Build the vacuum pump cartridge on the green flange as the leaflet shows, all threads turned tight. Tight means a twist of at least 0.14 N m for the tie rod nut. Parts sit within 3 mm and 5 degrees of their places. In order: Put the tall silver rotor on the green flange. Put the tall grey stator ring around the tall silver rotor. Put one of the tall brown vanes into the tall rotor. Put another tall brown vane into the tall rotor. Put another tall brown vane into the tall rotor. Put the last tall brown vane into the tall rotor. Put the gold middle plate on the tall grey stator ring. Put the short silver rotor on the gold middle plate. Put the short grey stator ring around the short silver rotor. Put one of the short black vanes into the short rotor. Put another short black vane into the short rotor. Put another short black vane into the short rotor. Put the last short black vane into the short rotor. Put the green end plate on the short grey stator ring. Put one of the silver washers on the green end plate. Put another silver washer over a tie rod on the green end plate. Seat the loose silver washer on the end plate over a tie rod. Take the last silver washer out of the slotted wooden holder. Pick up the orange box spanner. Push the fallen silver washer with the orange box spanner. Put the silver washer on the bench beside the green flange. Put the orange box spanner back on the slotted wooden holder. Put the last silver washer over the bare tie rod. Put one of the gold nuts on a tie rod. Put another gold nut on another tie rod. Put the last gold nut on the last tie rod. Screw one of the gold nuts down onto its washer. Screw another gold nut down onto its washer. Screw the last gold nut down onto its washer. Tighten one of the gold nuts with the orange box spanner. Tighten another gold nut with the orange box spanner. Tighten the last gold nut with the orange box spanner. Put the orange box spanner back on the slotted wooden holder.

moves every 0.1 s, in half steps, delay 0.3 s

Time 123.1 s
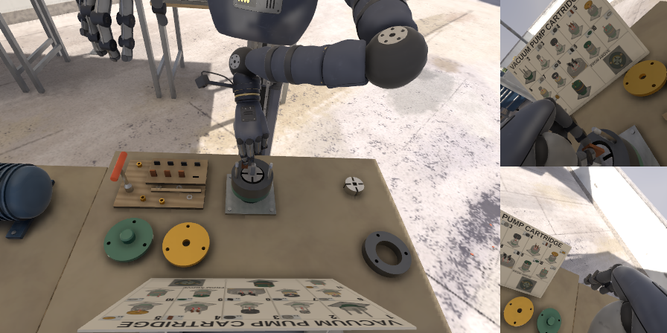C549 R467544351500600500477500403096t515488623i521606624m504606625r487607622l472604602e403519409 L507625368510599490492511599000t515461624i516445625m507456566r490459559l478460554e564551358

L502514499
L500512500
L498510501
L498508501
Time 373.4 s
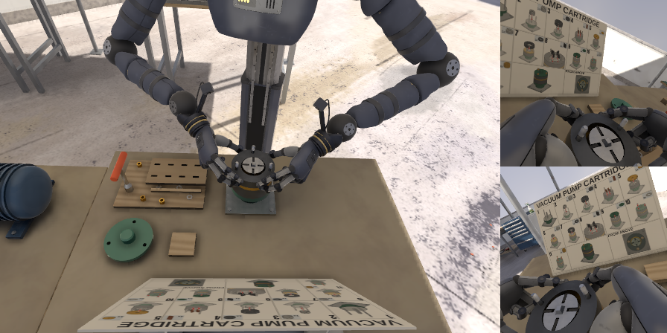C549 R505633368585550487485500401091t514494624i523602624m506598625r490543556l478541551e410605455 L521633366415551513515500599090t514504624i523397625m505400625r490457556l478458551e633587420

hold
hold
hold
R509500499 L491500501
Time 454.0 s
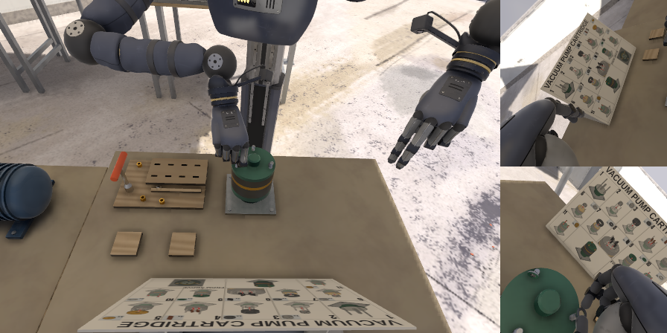C549 R502623363500600500528500404003t518533607i519558608m506544564r490542558l478541552e416576406 L583586346500600500562500578096t515512623i523395625m507394626r490460566l479461560e650535425

hold
hold
R500500500
hold
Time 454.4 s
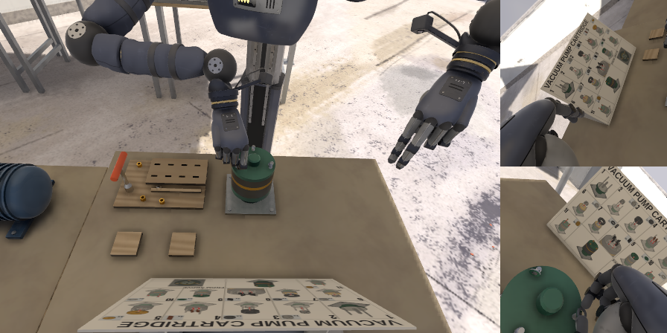C549 R502624363500600500528500404003t518533607i519558608m506544564r490542558l478541552e416577407 L583586346500600500562500578096t515512623i523395625m507394626r490460566l479461560e650535425

hold
R499502498
R499504498
hold
R500504500
R500504500
R500504500
R498506501
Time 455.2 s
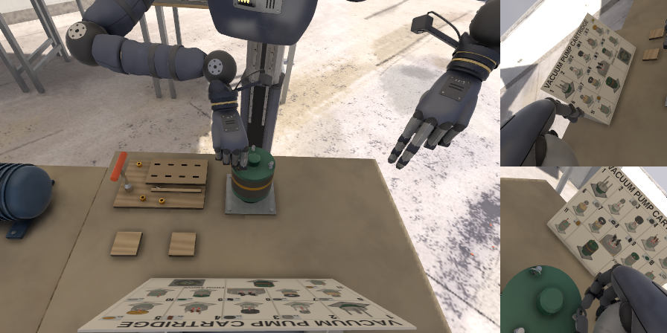C549 R502625363500600500528500404003t518533607i519558608m506544564r490542558l478541552e416577407 L583586346500600500562500578096t515512623i523395625m507394626r490460566l479461560e650535425

R498508501
R500510500
R500510500t500503499i501494497
R500508500
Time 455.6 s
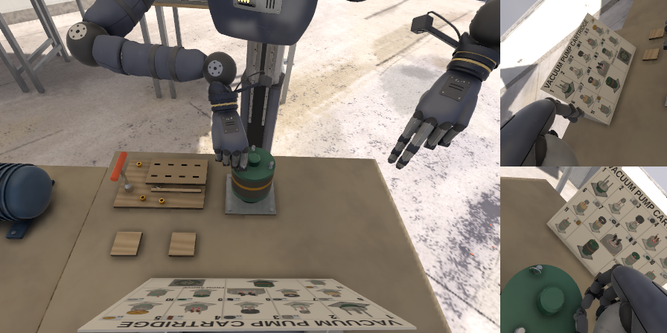C549 R502626363500600500528500404003t518533607i519558608m506544564r490542558l478541552e416578407 L583586346500600500562500578096t515512623i523395625m507394626r490460566l479461560e650535425

R500506500
hold
hold
hold
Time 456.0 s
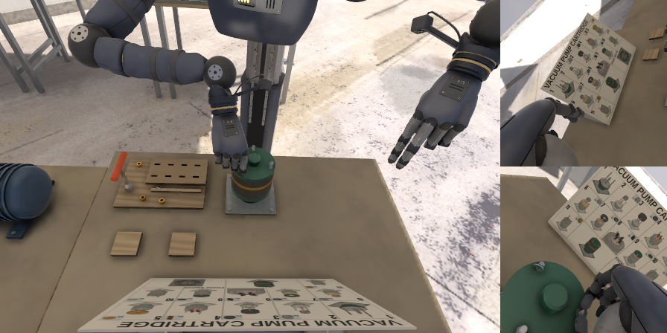C549 R502628363500600500528500404003t518532607i519557608m506544564r490542558l478541552e416579408 L583586345500600500562500578096t515512623i523395625m507394626r490460566l479461560e650535425

Rt500502499i500498499
Rt500500499i500499500
Rt500498500i500502500
Rt500497500i500503500
Rt500496500i500506500m500500501
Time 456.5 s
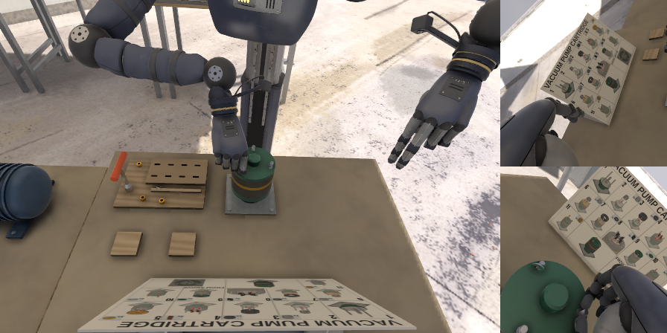C549 R502628363500600500528500404003t518532607i519557608m506544564r490542558l478541552e416579408 L583586345500600500562500578096t515512623i523395625m507394626r490460566l479461560e650535425

Rt500495500i499509500m500499505r500499504l500500502
Rm500500506l500499503
Rt499498499m500500506
Ri499501499m500500505r500500502
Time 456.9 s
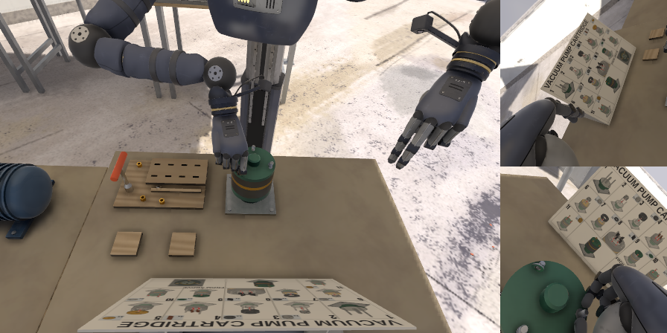C549 R502628363500600500528500404011t518528607i519564608m506544566r490541559l478541553e416579408 L583586346500600500562500578096t515512623i523395625m507394626r490460566l479461560e650535425

Rm500500504r500500502l500500502
Rr500500502
R500496500r500500502
R500490500r500500502l500500502
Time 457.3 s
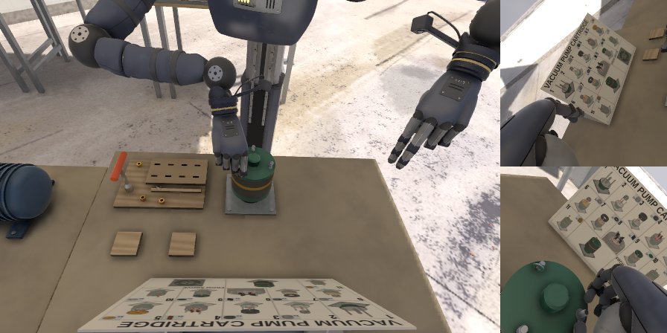C549 R502628363500600500528500404015t517526606i517568607m506543573r490541562l478540556e416579408 L583586346500600500562500578096t515512623i523395625m507394626r490460566l479461560e650535425

R500484500r500500502
R500476500
R498468501
R499464503l501499501e498478487
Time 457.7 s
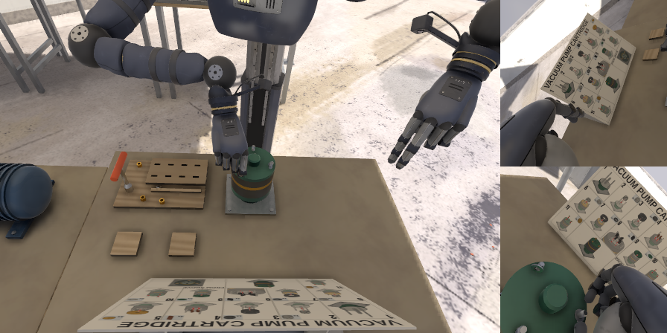C549 R502627363500600500528500404015t517526606i517568607m506543574r490541565l478540558e416578407 L583586346500600500562500578096t515512623i523395625m507394626r490460566l479461560e650535425

R500464500
R500474500
R500488500
hold
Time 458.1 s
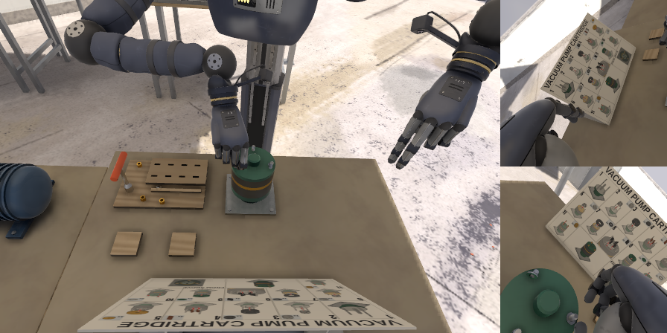C549 R502620363500600500528500404015t517526606i517568607m506543574r490541566l478539559e415574405 L583586346500600500562500578096t515512623i523395625m507394626r490460566l479461560e650535425

hold
R518500495500498500500t499492501i499509500
R538500489500494500500t498486508i498517510
R551502482500490500500t497484512i498517512
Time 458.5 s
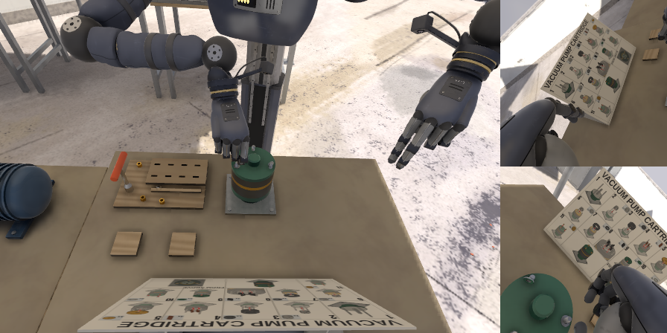C549 R502618363500600500528500404015t517526606i517568607m506543574r490541566l479539559e415574405 L583586346500600500562500578096t515512623i523395625m507394626r490460566l479461560e650535425

R557502481500488500500i499510509
R560502481500490500500
R561502483500490500500e550494474
R556502483500490500500t501499500
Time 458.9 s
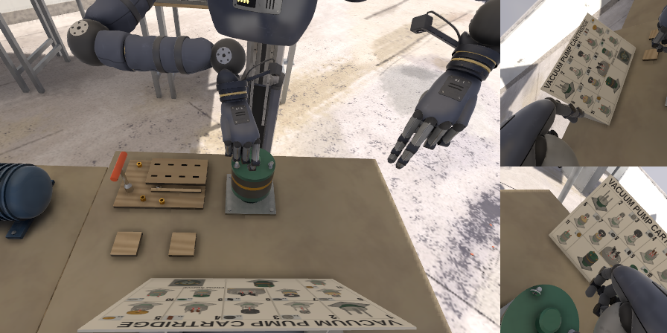C549 R511618360500600500533500406039t515511616i515586618m506544574r490541566l479539559e424574400 L583586346500600500562500578096t515512623i523395625m507394626r490460566l479461560e650535425

R552502484500490500500
R543504488499492498500
R530502491499494498500
R517502496
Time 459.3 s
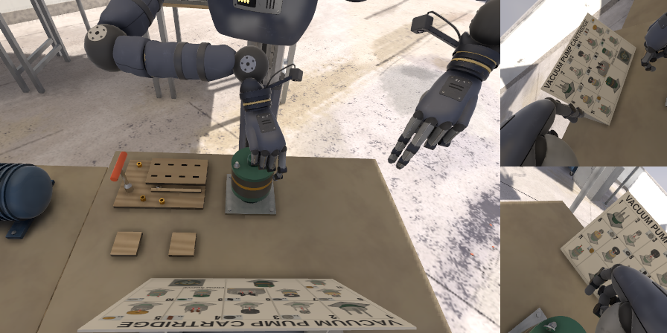C549 R525619356500600501541501409043t515508618i515587620m506544574r490541566l479539559e435574395 L583586346500600500562500578096t515512623i523395625m507394626r490460566l479461560e650535425

R503500498
hold
hold
hold
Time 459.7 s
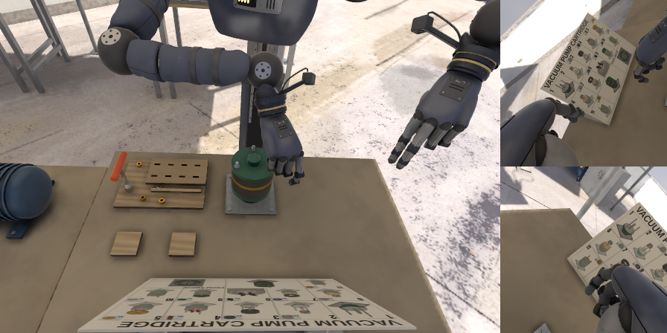C549 R529619354500600500544500410043t515507618i515587620m506544574r490541566l479539559e439574394 L583586346500600500562500578096t515512623i523395625m507394626r490460566l479461560e650535425

R498506501
R499514503
R499514503
R498510501
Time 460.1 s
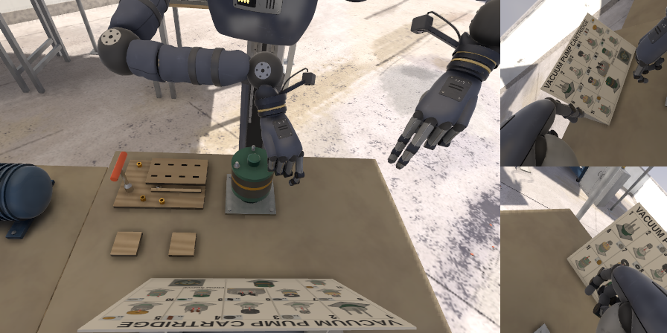C549 R529620354500600500544500410043t515507618i515587620m506544574r490541566l479539559e438574394 L583586345500600500562500578096t515512623i523395625m507394626r490460566l479461560e650535425

R498506501
R499504503
R498502504
R496502505
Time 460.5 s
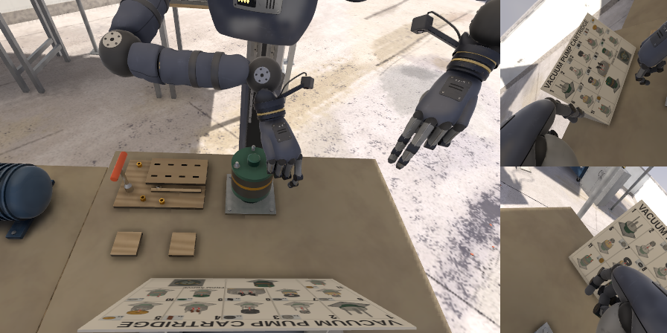C549 R529622355500600500544500410043t515507618i515587620m506544574r490541566l479539559e438576395 L583586346500600500562500578096t515512623i523395625m507394626r490460566l479461560e650535425

R497500507
R497502507
R496502508
R496500508
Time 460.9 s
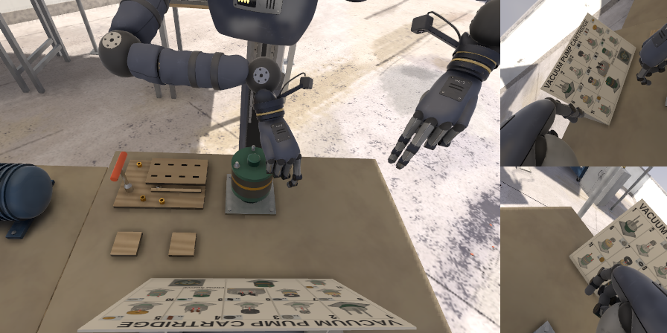C549 R529622356500600500544500410043t515507618i515587620m506544574r490541566l479539559e438576395 L583586346500600500562500578096t515512623i523395625m507394626r490460566l479461560e650535425

R496500508
R497500507
R497498507
R497494507
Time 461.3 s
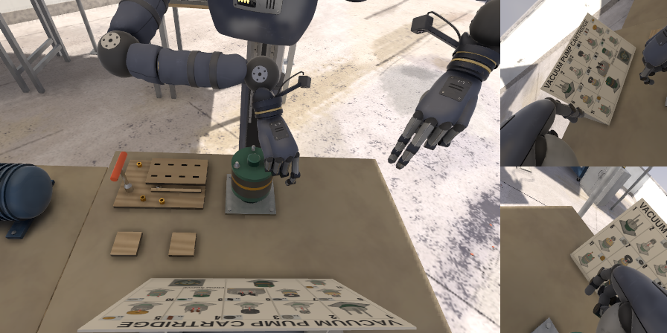C549 R528622357500600500544500410043t515507618i515587620m506544574r490541566l479539559e437576396 L583586346500600500562500578096t515512623i523395625m507394626r490460566l479461560e650535425

hold
hold
hold
R498498501500484500500t501506493i501492488
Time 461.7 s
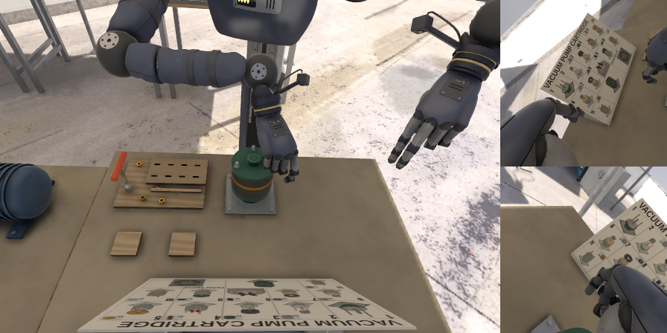C549 R527622359500600500544500410043t515507618i515587620m506544574r490541566l479539559e436576396 L583586346500600500562500578096t515512623i523395625m507394626r490460566l479461560e650535425

R498494504500468500500t501512488i501488488e478476496
R498490504500458500500t501511490i501489491
R498490504500452500500t501509495i501490498
R495492503500450500500i501494500
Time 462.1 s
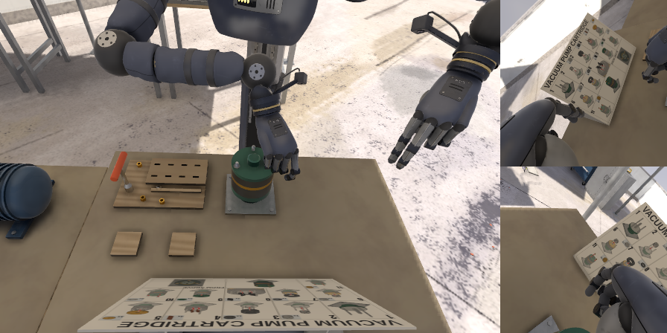C549 R527621359500600500554500416032t516514612i516578610m506544574r490541566l479539559e434574395 L583586345500600500562500578096t515512623i523395625m507394626r490460566l479461560e650535425

R496492505500448500500i501495500
R496492505500448500500
R497496507502450499500
R497498507502450499500t501503500
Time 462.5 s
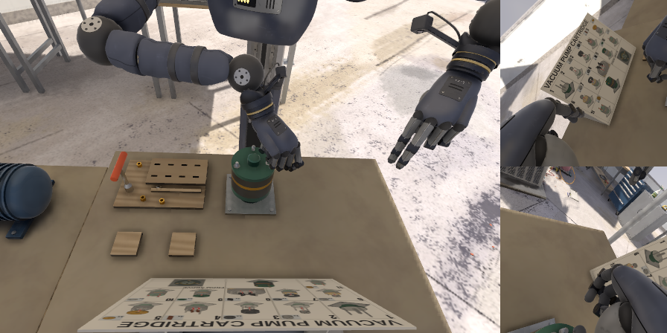C549 R527619360500600500581500442018t517523607i517569608m506544574r490541566l479539559e429568394 L583586346500600500562500578096t515512623i523395625m507394626r490460566l479461560e650535425

R496498508500448500500t500499499i500499499
R497500509500448500500t500502499i500497499m500500498r500500498l500500499
R497502509500450500500t500499500i500500499m500500501r500499500l500500501
R495502511500450500500t500503499i500498499m500500499r500500499l500500499
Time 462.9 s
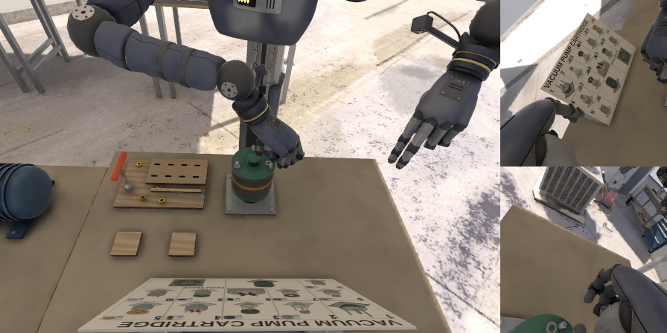C549 R526619361500600500597500477016t517525607i518567608m506544574r490541566l479539559e428564393 L583586346500600500562500578096t515512623i523395625m507394626r490460566l479461560e650535425

R495502511500448500500t500502500i499502500m500500501r500500501l500500501
R495504511500448500500i500501501
R497502509500448500500i500502501e529502490
R497502509500448500500e531496489
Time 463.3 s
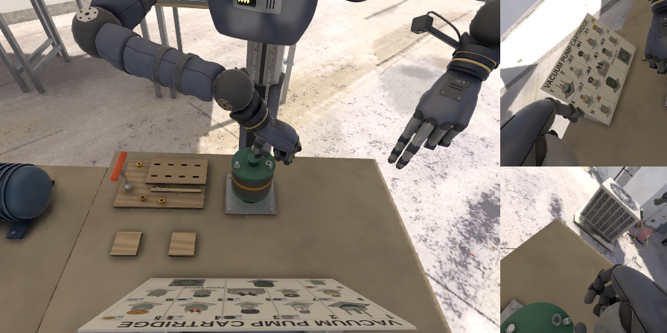C549 R525619364500600500598500520013t517527606i517566607m506543574r490540565l479539559e431565392 L583586346500600500562500578096t515512623i523395625m507394626r490460566l479461560e650535425

R497502509500450500500
R495502511500452500500
R494504509500454500500
R497502507500462500500
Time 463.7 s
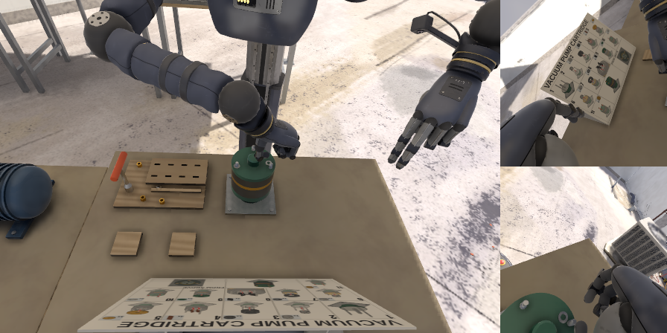C549 R524620366500600500586500552014t517527606i518568608m506543574r490540566l478539560e438565390 L583586345500600500562500578096t515512623i523395625m507394626r490460566l479461560e650535425

R499502506500472500500
R499500503500484500500
R498500501
hold
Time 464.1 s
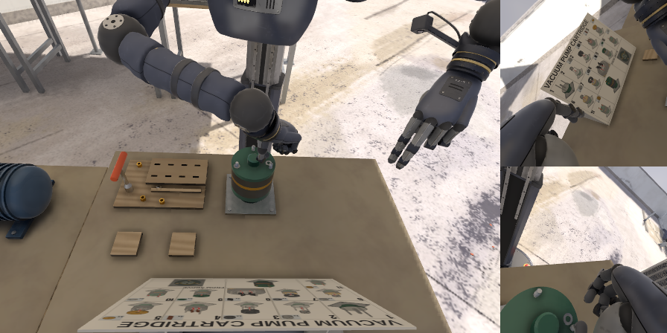C549 R524620367501600500567499574014t517527606i518568608m506543574r490540566l478539560e444565389 L583586345500600500562500578096t515512623i523395625m507394626r490460566l479461560e650535425

hold
hold
hold
R496514498498500501500
